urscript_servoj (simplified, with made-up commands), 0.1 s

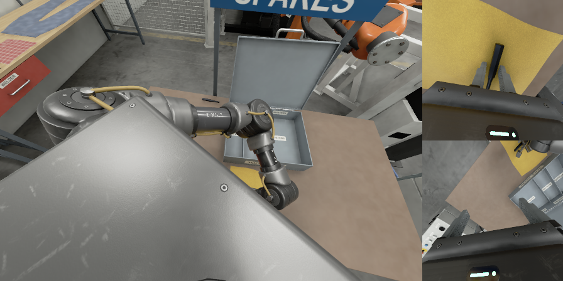R joints 151 36 -128 125 -66 40 171, 408 -277 1317, 0 0 -100, 0 100 0, 110. L joints 64 -16 -121 96 -70 -28 -35, 249 -50 833, 0 0 -100, -86 -51 0, 27. Torso joints 883. Base. Head 42 62. Camera 98 43 1560, 35 32 -88, 67 -74 0
right: servoj([2.6351, 0.6311, -2.2384, 2.1797, -1.1445, 0.6938, 2.9833])
right: rq_move(0)
left: servoj([1.1100, -0.2836, -2.1145, 1.6841, -1.2166, -0.4821, -0.6093])
left: rq_move(192)
set_torso([0.883])
set_base([0.000, 0.000, 0.0000])
set_head([0.7335, 1.0800])

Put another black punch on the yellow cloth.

set_base([0.000, 0.000, -0.0005])
